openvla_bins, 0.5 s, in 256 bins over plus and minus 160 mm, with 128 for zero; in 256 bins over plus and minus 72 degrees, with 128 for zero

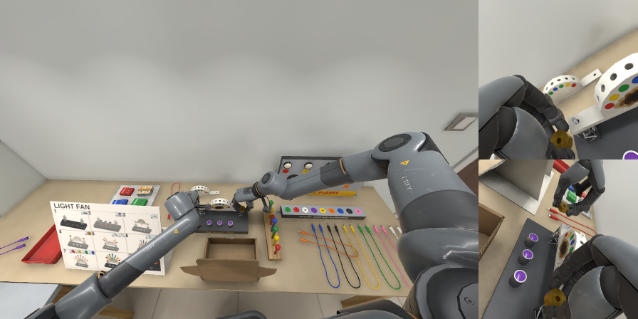R 16 220 718, -1 74 67, -97 -18 19, 17, tips 17 31 123, 25 65 124, 6 64 124, -14 42 56. L -196 222 720, -1 75 66, 17 65 -74, 18, tips 17 -29 123, 25 -63 124, 6 -62 124, -14 -43 57. Base. Camera 782, 0 -74 -67

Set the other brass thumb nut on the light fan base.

137 176 130 130 157 156 6 128 128 128 128 127 128 128 128 128 128 129 128 119 177 139 128 140 138 6 128 127 127 128 128 128 128 128 128 128 128 128 128 128 128
